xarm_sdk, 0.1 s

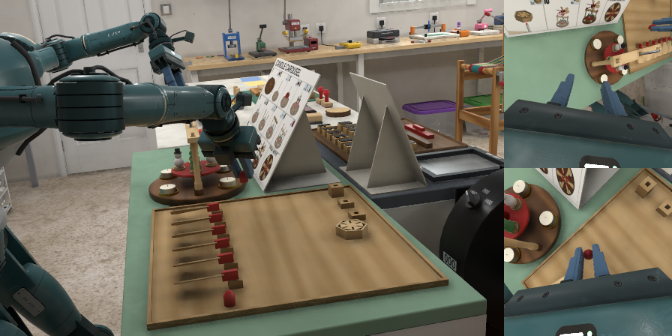R 545 -53 98, 29 49 -82, 86 -51 0, 17. L 434 381 213, 25 -51 -83, -44 -82 37, 48. Base. Camera 429 -1167 450, 12 95 -29, 99 -14 -8
right.set_servo_cartesian([545.3, -53.3, 98.3, 179.9, -34.7, 59.5])
right.set_gripper_position(130)
left.set_servo_cartesian([433.8, 381.3, 212.8, 155.7, -25.2, -17.6])
left.set_gripper_position(373)
base.move(0.0, 0.0, 0.0)

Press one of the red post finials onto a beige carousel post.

right.set_servo_cartesian([545.4, -3.3, 115.2, 179.8, -34.8, 59.5])
right.set_gripper_position(60)
left.set_servo_cartesian([433.5, 381.6, 212.5, 155.7, -25.2, -17.6])
